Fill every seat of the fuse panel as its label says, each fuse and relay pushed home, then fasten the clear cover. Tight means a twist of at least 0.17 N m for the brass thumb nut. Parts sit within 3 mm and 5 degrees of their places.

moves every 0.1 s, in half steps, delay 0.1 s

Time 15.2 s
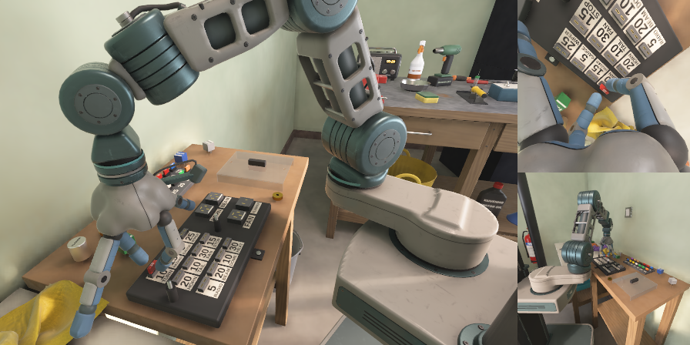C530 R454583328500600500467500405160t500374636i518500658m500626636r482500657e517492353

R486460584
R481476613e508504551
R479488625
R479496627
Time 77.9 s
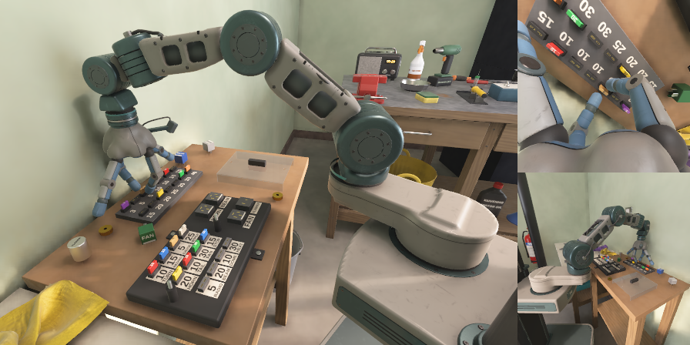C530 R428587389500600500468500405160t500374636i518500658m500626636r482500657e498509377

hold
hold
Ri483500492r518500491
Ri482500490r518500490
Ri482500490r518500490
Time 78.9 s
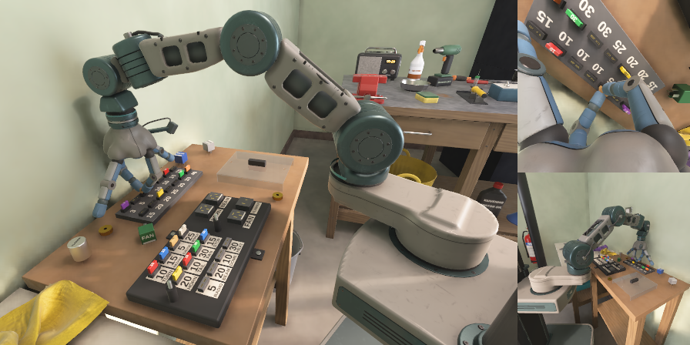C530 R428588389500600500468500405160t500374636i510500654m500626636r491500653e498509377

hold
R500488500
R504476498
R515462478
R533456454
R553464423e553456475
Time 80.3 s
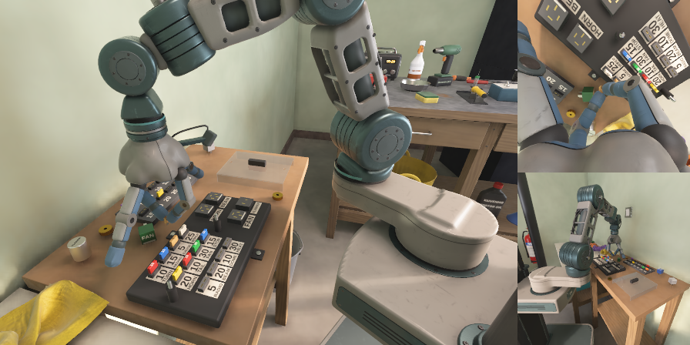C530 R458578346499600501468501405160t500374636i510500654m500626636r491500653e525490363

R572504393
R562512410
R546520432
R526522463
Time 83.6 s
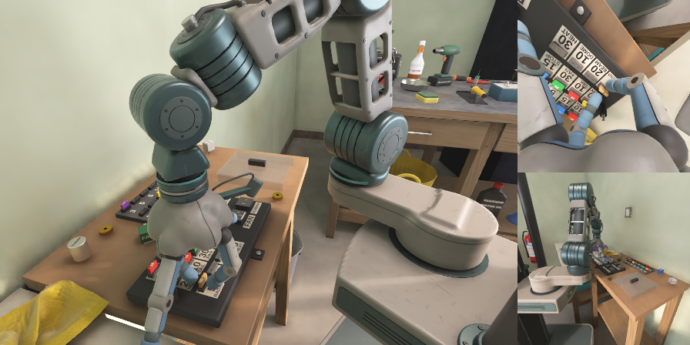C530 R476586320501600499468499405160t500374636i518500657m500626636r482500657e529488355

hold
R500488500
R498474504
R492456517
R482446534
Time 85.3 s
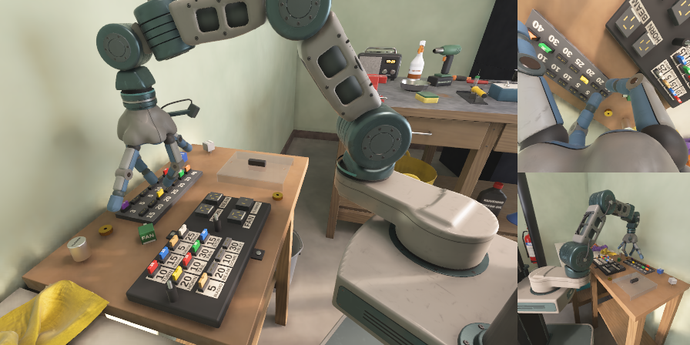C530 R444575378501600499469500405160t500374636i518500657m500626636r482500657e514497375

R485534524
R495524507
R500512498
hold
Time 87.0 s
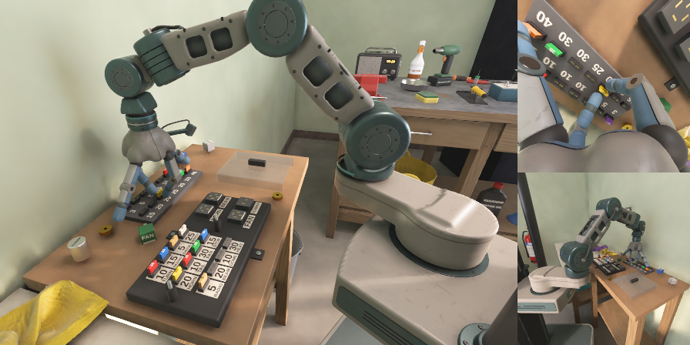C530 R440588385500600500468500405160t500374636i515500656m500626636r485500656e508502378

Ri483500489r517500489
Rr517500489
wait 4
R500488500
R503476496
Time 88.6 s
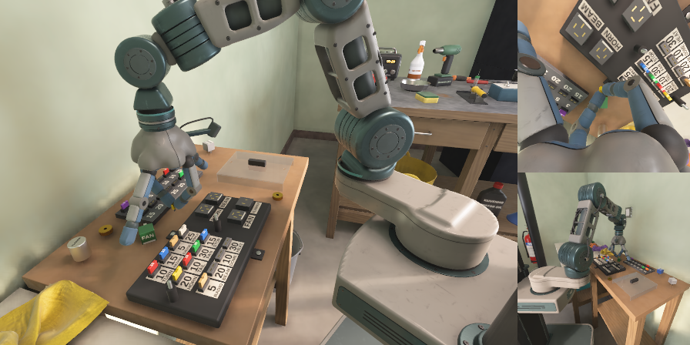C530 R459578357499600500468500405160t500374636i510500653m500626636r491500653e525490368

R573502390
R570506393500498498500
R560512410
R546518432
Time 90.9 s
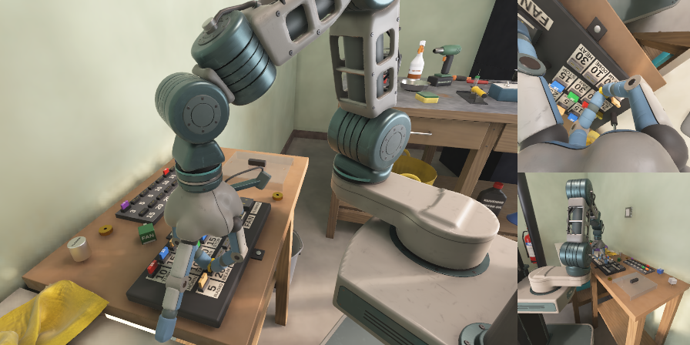C530 R478587328498600500468500405160t500374636i509500652m500626636r491500652e533486359

R500494500
hold
hold
Ri503500499r497500499
Ri508500500r492500500
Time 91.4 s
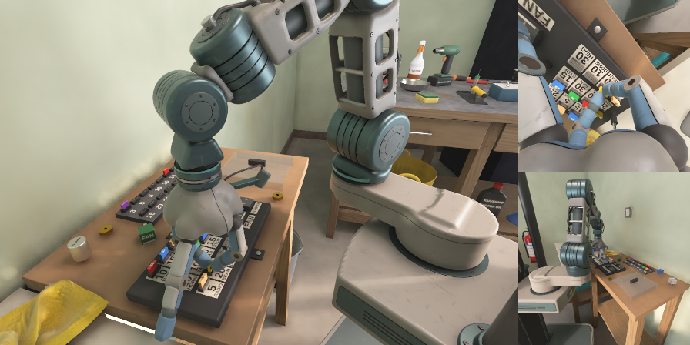C530 R478586328499600501468500405160t500374636i510500653m500626636r491500653e534486359

Rr492500500
Ri508500500r492500500
Ri506500503r494500503
Ri502500504r498500504
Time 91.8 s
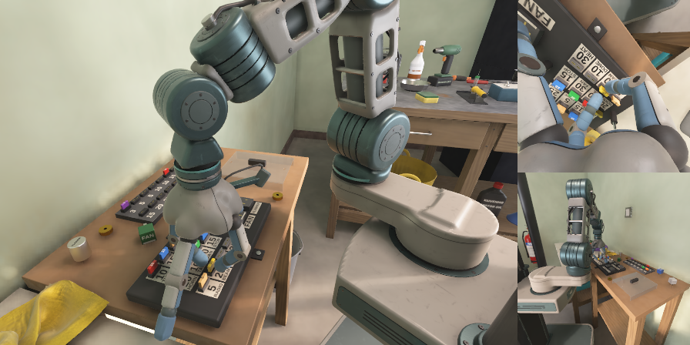C530 R478586328499600500468500405160t500374636i517500653m500626636r483500653e534486359

Ri497500503r502500503
Ri498500502r502500502
hold
Ri500500501
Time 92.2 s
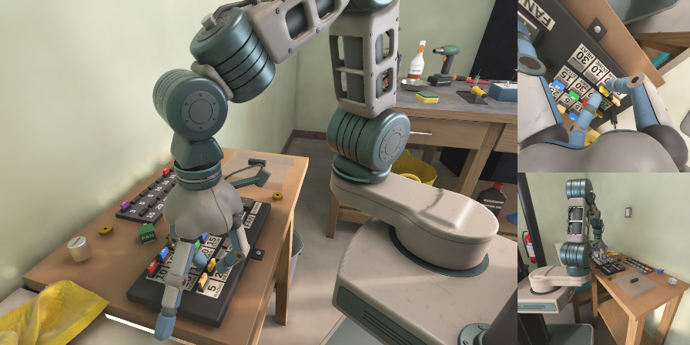C530 R478586328499600500468500405160t500374636i518500656m500626636r482500657e534486359

hold
hold
R500488500
R498474504
R490456519
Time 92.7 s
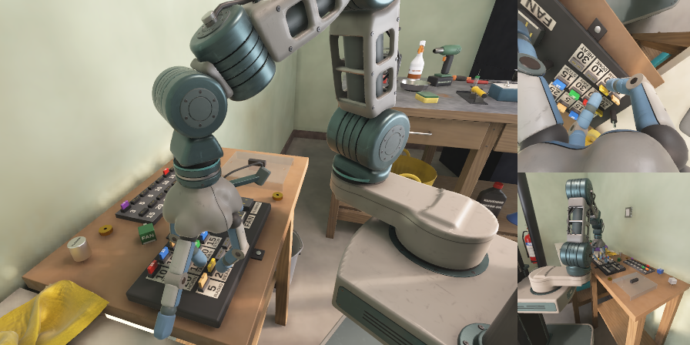C530 R478585328499600500468500405160t500374636i518500657m500626636r482500657e534486360

R481444541
R462452573
R450468601
R441486616
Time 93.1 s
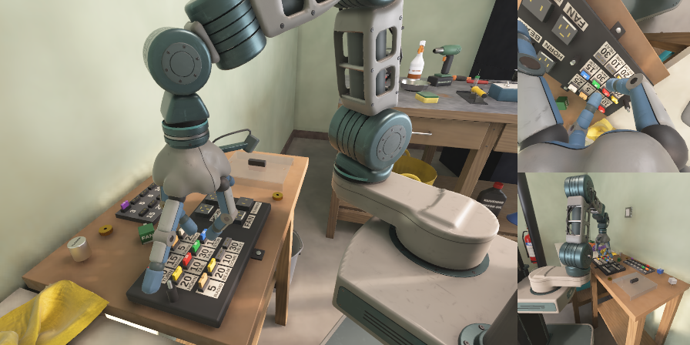C530 R473575339499600500468500405160t500374636i518500657m500626636r482500657e537485364

R440496620e470518534
R440500620500500500500
R440500620
R440500618
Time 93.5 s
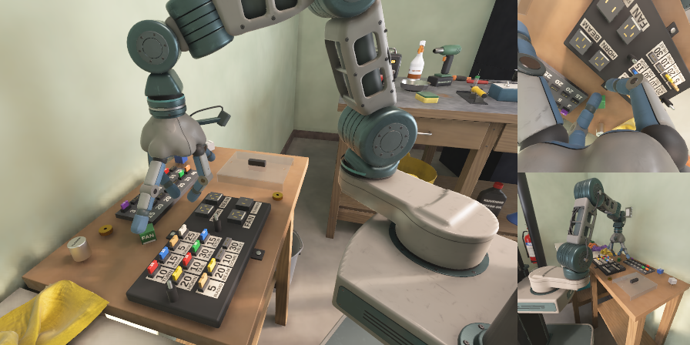C530 R460573364499600500469499405160t500374636i518500657m500626636r482500657e531488370

R440502618
R440502620502500500500
R440502618
R439508616
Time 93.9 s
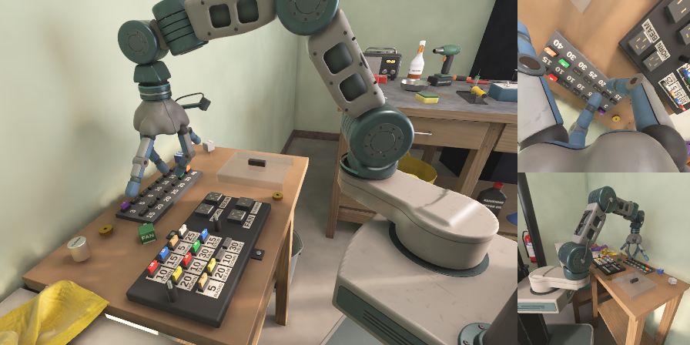C530 R448573389500600500469500405160t500374636i518500657m500626636r482500657e520494378

R443516612
R454530590
R467542560
R481538528
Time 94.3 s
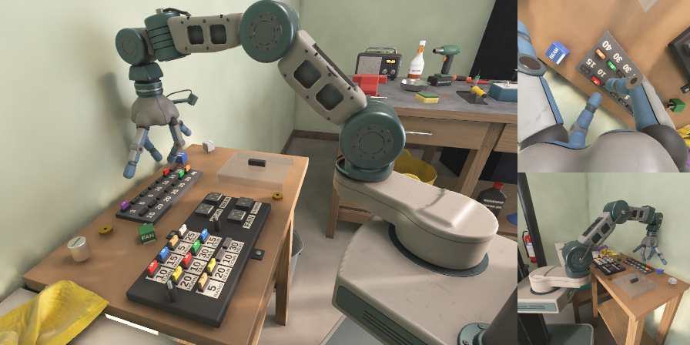C530 R437578410501600500469500405160t500374636i518500657m500626636r482500657e507505387

R491526507
hold
hold
R500500500
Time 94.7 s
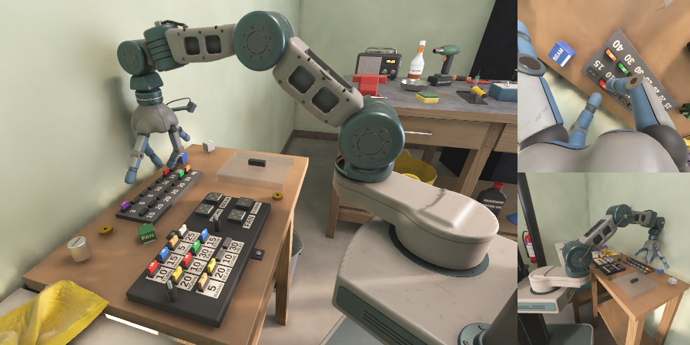C530 R436582412500600500469500405160t500374636i518500657m500626636r482500657e504509389

hold
hold
R500508498500502500500
R502516498
R502520500
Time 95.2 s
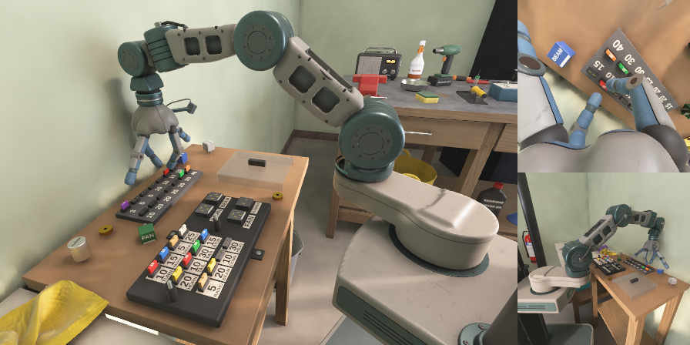C530 R436584412500600500468500405160t500374636i518500657m500626636r482500657e504509389

R500520502
R500516502
R500512500
hold
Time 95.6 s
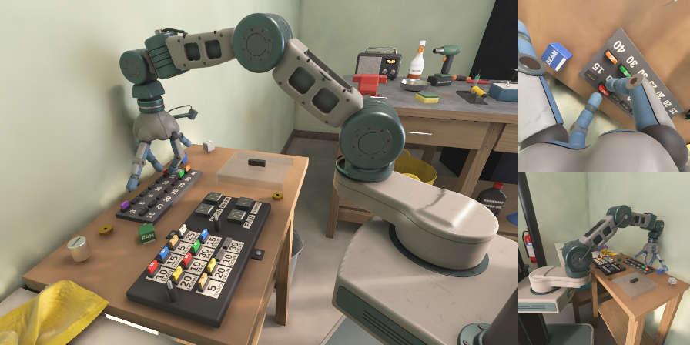C530 R436587412500600500468500405160t500374636i518500657m500626636r482500657e503510389

R500502500
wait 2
Ri491500500r510500499
Ri482500490r518500490
Ri482500490r518500490
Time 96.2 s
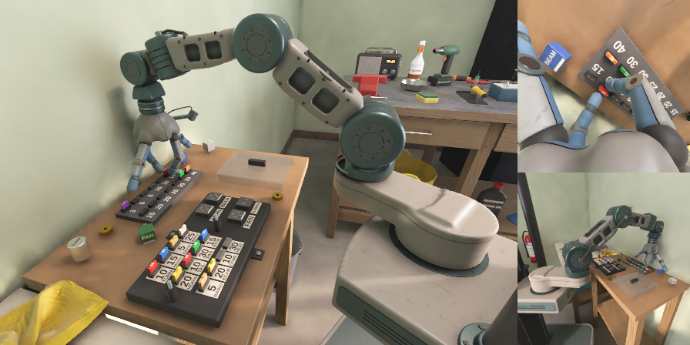C530 R436588412500600500468500405160t500374636i517500658m500626636r484500657e503510389

Ri482500489r517500489
Ri483500489r517500489
hold
Rr517500489
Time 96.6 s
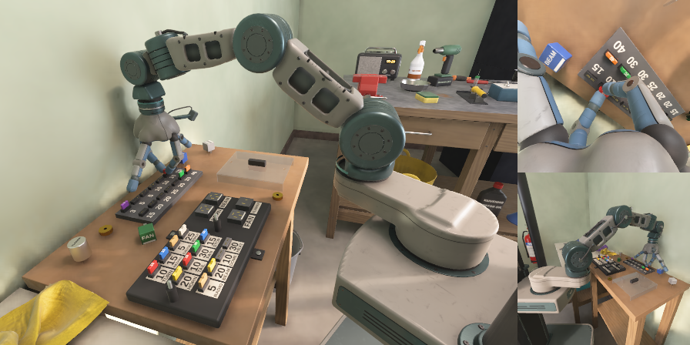C530 R436588412500600500468500405160t500374636i510500655m500626636r491500654e503510389

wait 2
R500488500
R502474498
R508454485
R520442467
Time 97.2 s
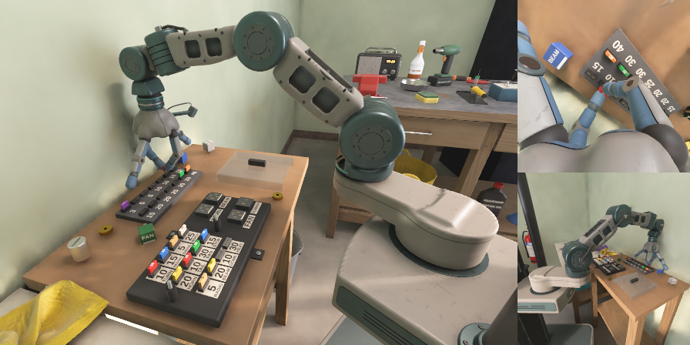C530 R436584411500600500468500405160t500374636i510500655m500626636r491500654e504509389

R537446435
R554462409
R564480392
R565492389e568458464
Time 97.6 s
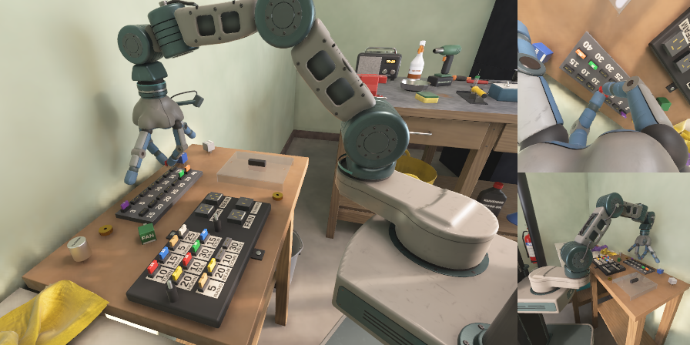C530 R445575397499600501468501405160t500374636i510500655m500626636r491500654e513499383

R565498389
R565500389
R565500387
R565502387
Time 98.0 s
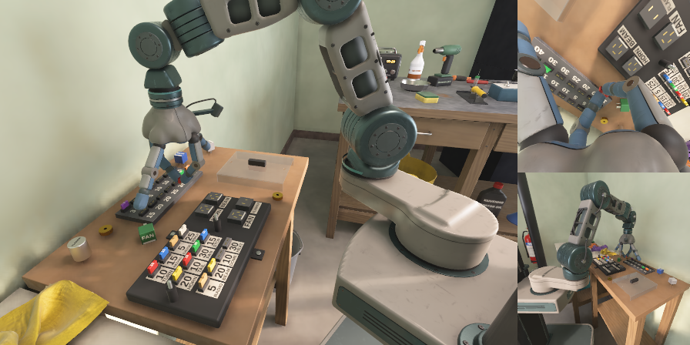C530 R458574374499600501468501405160t500374636i510500655m500626636r491500654e527491375

R563502388
R563502388500498498500
R563506388
R562516394
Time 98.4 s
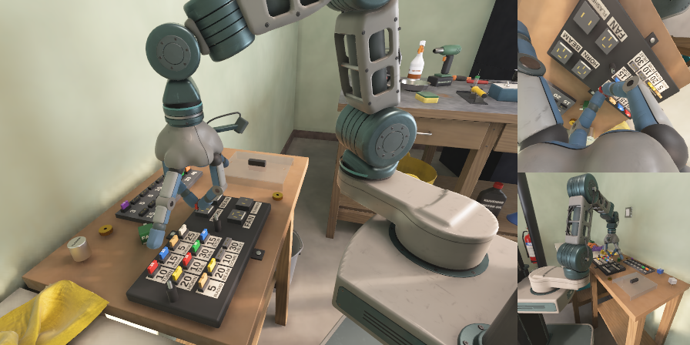C530 R472574351499600501468501405160t500374636i510500655m500626636r491500654e537486369

R549530418
R532540444
R517536472
R505526491
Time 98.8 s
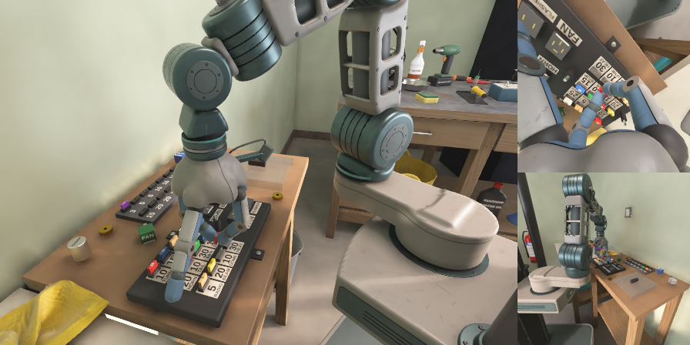C530 R481581335500600501468501405160t500374636i510500655m500626636r491500654e540485365

hold
R500504500
hold
R500500500
hold
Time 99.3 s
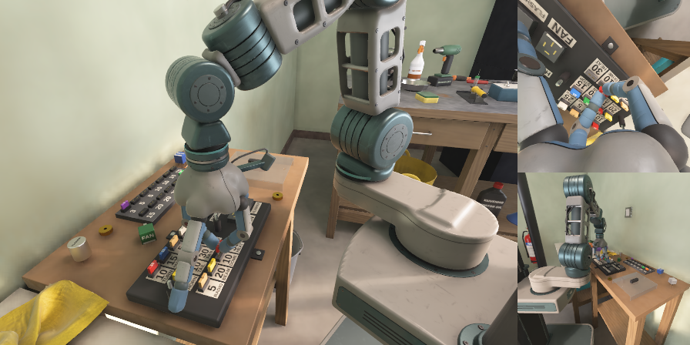C530 R481583335500600501468501405160t500374636i510500655m500626636r491500654e538485364

R498500500498500498500
R500502500
R498508502498500498500
R500512502498500498500
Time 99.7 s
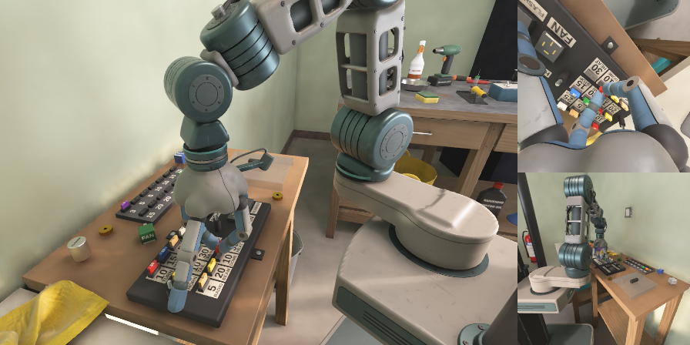C530 R481584335501600500469500405160t500374636i510500655m500626636r491500654e538486364

R500514500
R500516500
R500520500
R500526502
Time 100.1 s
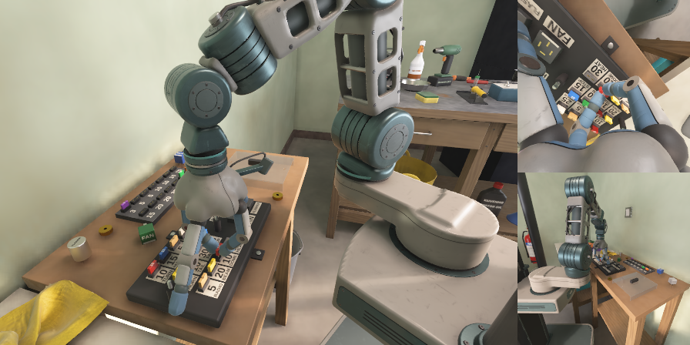C530 R481586335501600499469499405160t500374636i510500654m500626636r492500653e537486364

R502526502
R502522502
R502510502
R502498502
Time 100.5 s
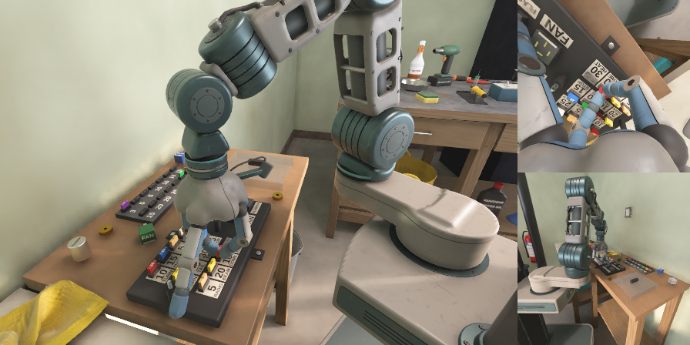C530 R481587335501600499468499405160t500374636i510500654m500626636r492500653e536486363

R502494500
hold
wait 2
Ri508500500r492500500
hold
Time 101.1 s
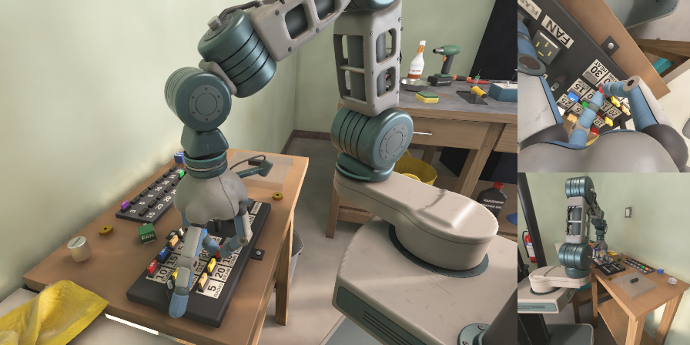C530 R481587335501600499468500405160t500374636i510500654m500626636r491500654e536486363

Ri508500500r492500500
R500498502i508500501r490500502
Ri503500502r495500503
Ri500500503r499500503
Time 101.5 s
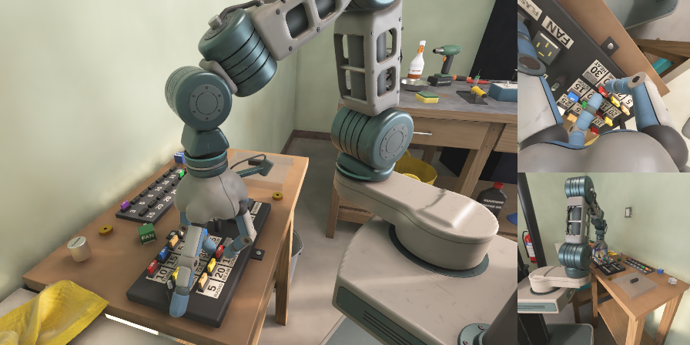C530 R481586335501600499469500405160t500374636i518500654m500626636r482500654e537486364

Rr502500502
hold
Rr501500501
Rr501500501
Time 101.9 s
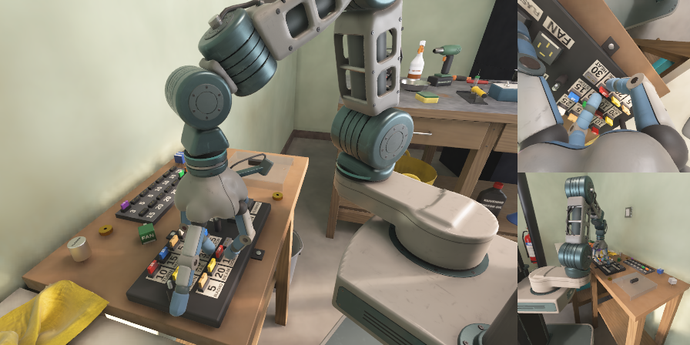C530 R481586335501600499468500405160t500374636i518500657m500626636r481500657e537486364

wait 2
R500488500
R498474502
R492454517
R481444541
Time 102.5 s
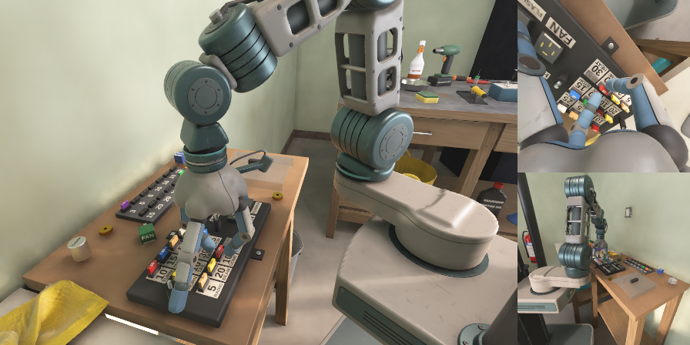C530 R481584335501600499468500405160t500374636i518500657m500626636r482500658e538486364

R467452574
R452468602
R446484619
R444494622502500502500
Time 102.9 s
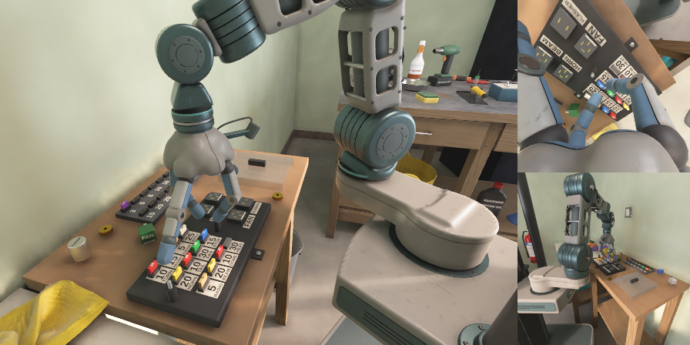C530 R474574349501600499469499405160t500374636i518500657m500626636r482500658e539485369

R444500622
R444502622
R444502622
R444502622
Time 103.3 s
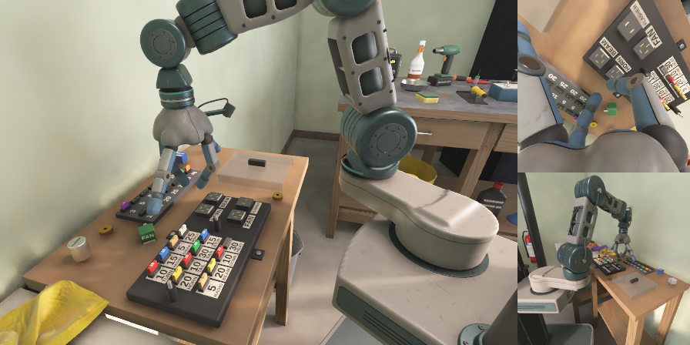C530 R463573375501600499469500405160t500374636i518500657m500626636r482500658e531489375

R444506620
R447516615e447544547
R459532592502500504500e457544541
R471542562
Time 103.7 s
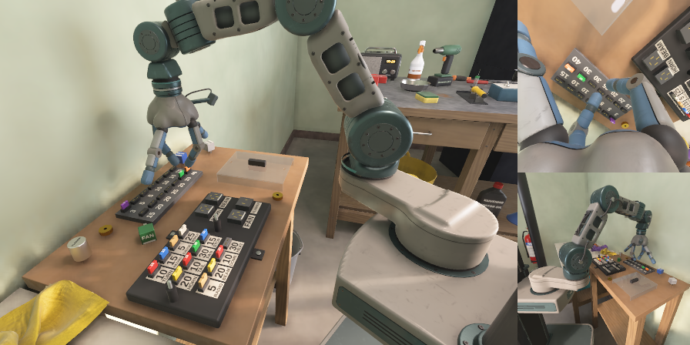C530 R451575400501600499469500405160t500374636i518500657m500626636r482500658e520496384

R483538530
R491526507
R498512500
hold
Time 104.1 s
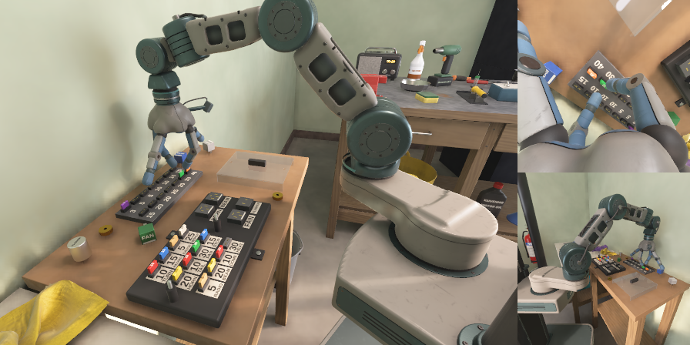C530 R447582408500600500469500405160t500374636i518500657m500626636r482500658e515501388

hold
R502510498500502500500
R502518498
R500522500
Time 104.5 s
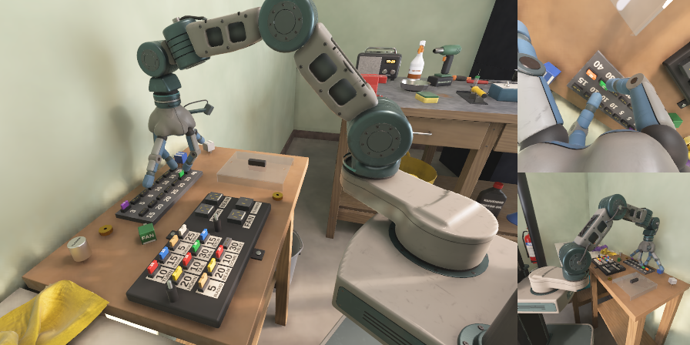C530 R447584408500600500468500405160t500374636i518500657m500626636r482500658e515502388

R498520500
R500516500
R500512500
R500506500
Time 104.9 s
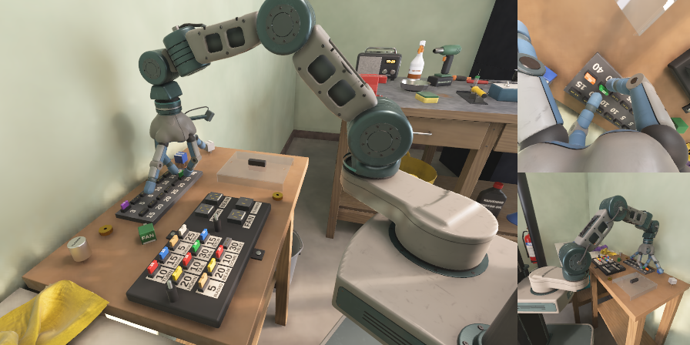C530 R447587408500600500468500405160t500374636i518500657m500626636r482500658e514503388

hold
hold
Ri492500500r510500499
Ri482500491r518500491
Ri482500490r518500490
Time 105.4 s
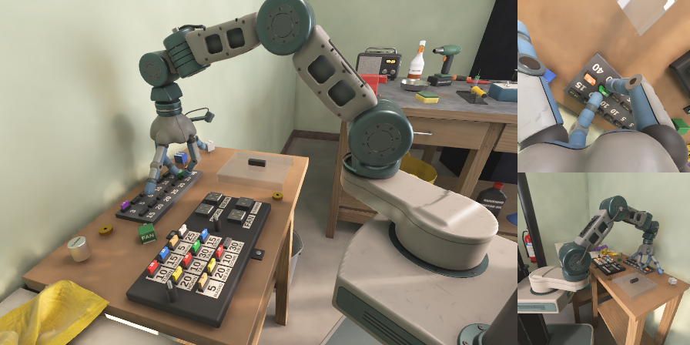C530 R447588408500600500468500405160t500374636i515500657m500626636r486500657e514503388

Ri482500489r517500489
Ri483500489r517500489
Ri483500489r517500489
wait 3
R500488500
R502474498
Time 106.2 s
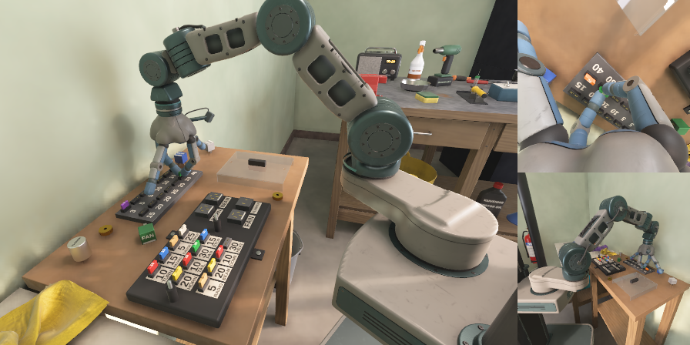C530 R447588408500600500468500405160t500374636i510500654m500626636r491500655e514503388

R507450487
R515434472
R533436440
R550452409
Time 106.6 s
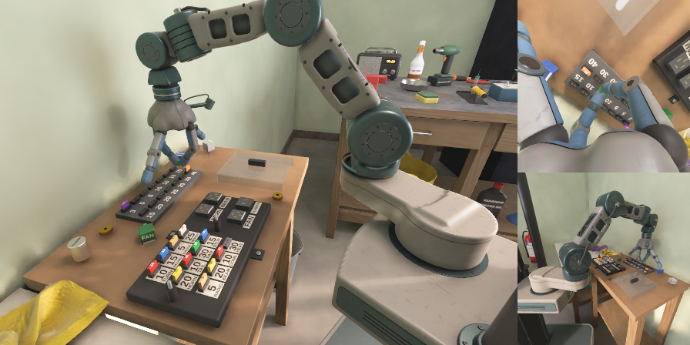C530 R449577404499600500468500405160t500374636i510500654m500626636r491500655e517499386

R562472392
R563488386
R563498386
R563500384500498498500
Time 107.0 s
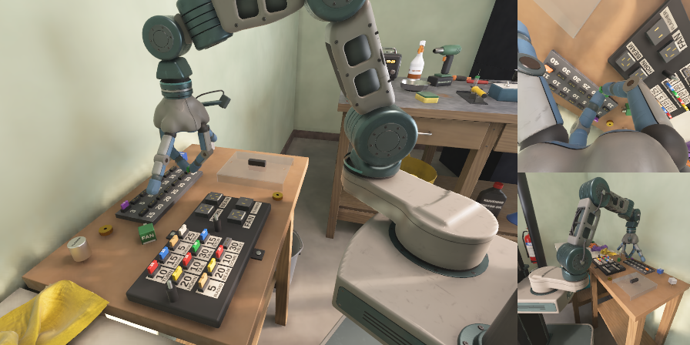C530 R462572382499600501468500405160t500374636i510500654m500626636r491500655e531490378

R565500383
R565504383498498498500
R563512386
R559524390
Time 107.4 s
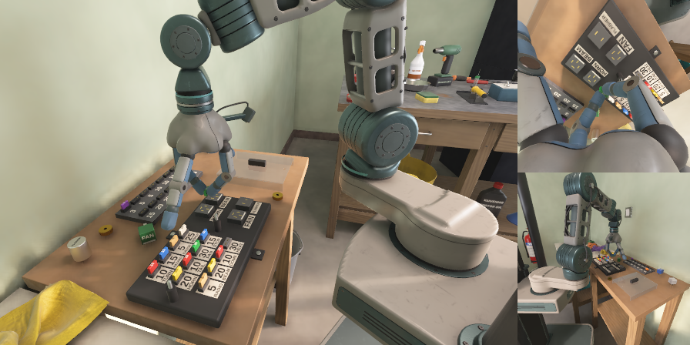C530 R475572358499600501469500405160t500374636i510500654m500626636r491500655e542485372

R544542416
R528554448
R513546476
R505528491
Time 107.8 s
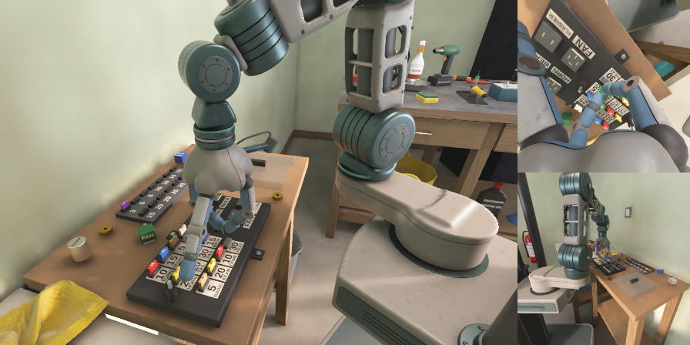C530 R483581343500600501469500405160t500374636i510500654m500626636r491500655e544484368

hold
R500504502
hold
hold
